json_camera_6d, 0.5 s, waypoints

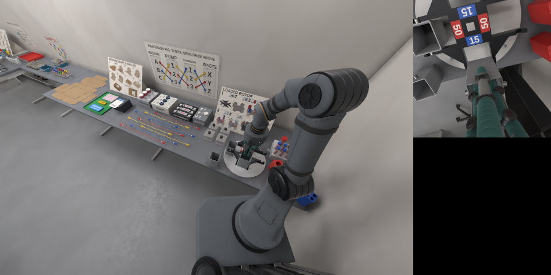R 224 85 756, 1 61 79, 100 -7 4, 8. Base. Camera 1633, 0 -61 -79
{"arm": {"position": [0.224, 0.085, 0.756], "rotation": [-0.076, -0.786, 0.613, 0.997, -0.067, 0.039], "gripper": 0.008}, "base": [0.000, 0.000, 0.000]}

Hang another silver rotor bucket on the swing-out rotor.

{"arm": {"position": [0.223, 0.121, 0.803], "rotation": [-0.077, -0.786, 0.614, 0.997, -0.067, 0.040], "gripper": 0.000}, "base": [0.000, 0.000, 0.000]}
